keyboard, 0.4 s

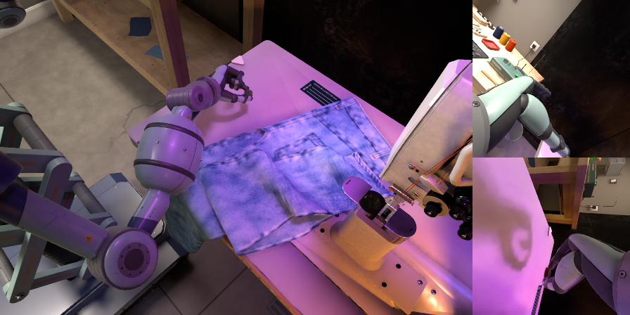R 20 623 592, 80 57 18, -22 0 97, 9, tips 15 30 124, 15 63 125, 7 44 68, -10 41 60. L -283 299 794, 96 25 -15, -14 -6 -99, 96, tips 15 12 123, 21 -106 124, 4 -106 125, -13 -107 122. Camera 685, -1 84 54, 100 1 0

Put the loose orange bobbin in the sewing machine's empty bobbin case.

R> d26 r61 s51 e6 x9
